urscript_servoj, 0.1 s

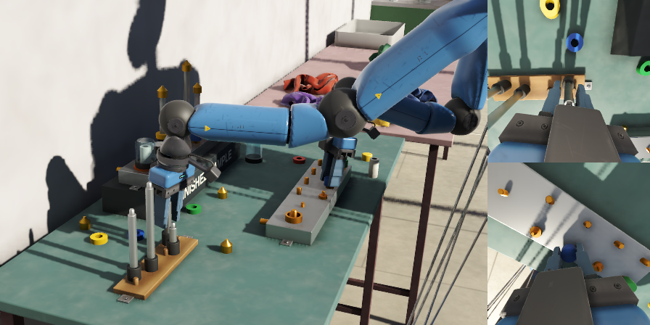R joints -33 2 108 1 -101 -8, 404 3 58, 11 10 -99, 67 -75 0, 29. L joints 18 41 52 4 -85 -30, 664 393 72, 14 -3 -99, -20 -98 0, 31. Torso joints 725. Base. Camera 109 1485 655, 31 -88 -35, -94 -35 3
servoj([-0.5814, 0.0277, 1.8859, 0.0225, -1.7691, -0.1415]) # right
rq_move(175) # right
servoj([0.3216, 0.7076, 0.9033, 0.0728, -1.4884, -0.5271]) # left
rq_move(170) # left
set_torso([0.725])
set_base([0.000, 0.000, 0.0000])

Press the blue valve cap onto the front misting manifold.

servoj([-0.5796, 0.0291, 1.8832, 0.0244, -1.7685, -0.1514]) # right
rq_move(145) # right
servoj([0.3200, 0.7074, 0.9005, 0.0724, -1.4859, -0.5258]) # left
rq_move(254) # left
set_base([0.000, 0.000, -0.0005])
